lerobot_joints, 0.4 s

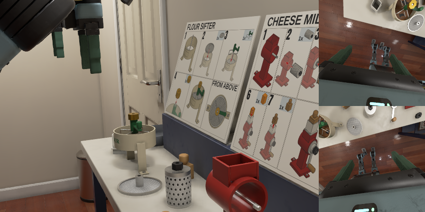R joints 159 39 -89 105 -53 106 -109, 391 -172 325, 1 0 -100, 0 -100 0, 110. L joints 162 50 -89 110 -50 110 -111, 358 232 338, 1 0 -100, 0 -100 0, 110. Torso joints 382. Base. Camera 270 -1002 388, 30 94 -19, 95 -31 -5
{"right_j1.pos": 158.6, "right_j2.pos": 39.1, "right_j3.pos": -89.3, "right_j4.pos": 105.0, "right_j5.pos": -52.6, "right_j6.pos": 105.6, "right_j7.pos": -108.6, "right_grip.pos": 100, "left_j1.pos": 162.5, "left_j2.pos": 49.8, "left_j3.pos": -88.9, "left_j4.pos": 110.5, "left_j5.pos": -49.6, "left_j6.pos": 110.5, "left_j7.pos": -111.3, "left_grip.pos": 100, "t1.pos": 382.4, "forward.pos": 0.0, "left.pos": 0.0, "turn_left.pos": 0.0}

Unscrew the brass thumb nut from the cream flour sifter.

{"right_j1.pos": 159.2, "right_j2.pos": 39.8, "right_j3.pos": -89.0, "right_j4.pos": 106.2, "right_j5.pos": -51.9, "right_j6.pos": 105.6, "right_j7.pos": -107.8, "right_grip.pos": 100, "left_j1.pos": 163.2, "left_j2.pos": 49.9, "left_j3.pos": -88.5, "left_j4.pos": 111.4, "left_j5.pos": -48.7, "left_j6.pos": 110.4, "left_j7.pos": -110.3, "left_grip.pos": 100, "t1.pos": 382.4, "forward.pos": 45.2, "left.pos": 10.4, "turn_left.pos": 1.2}
